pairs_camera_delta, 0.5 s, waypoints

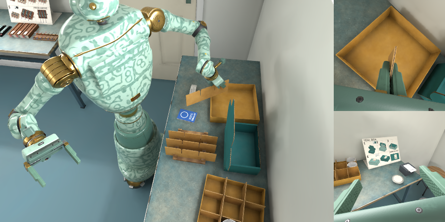R -340 192 733, 70 67 -23, -62 42 -66, 110. L 306 -141 1252, 60 34 72, 36 69 -63, 3. Base. Camera 1123, -6 -59 -81

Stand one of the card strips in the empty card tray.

R: position x=+0 y=+0 z=+0 rotation rx=+0.0 ry=+0.0 rz=+0.1 | L: position x=+144 y=-95 z=+62 rotation rx=-2.8 ry=-20.6 rz=-24.2 grip=-3 | base forward=+0 left=+0 turn_left=+0.0
